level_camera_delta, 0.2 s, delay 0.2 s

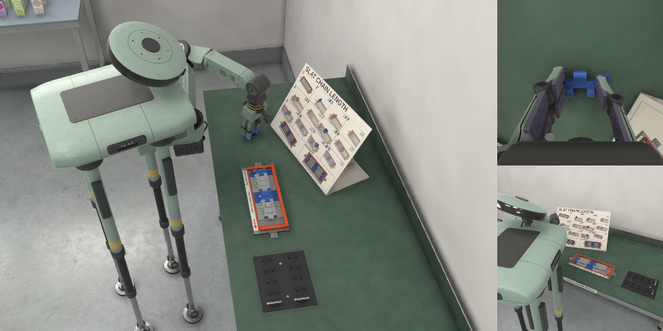R 3 1442 1545, -10 99 10, 70 0 72, 42. Base. Camera 2349, 0 73 68, 100 1 0

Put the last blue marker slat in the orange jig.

R500474499500501500492 B500500500
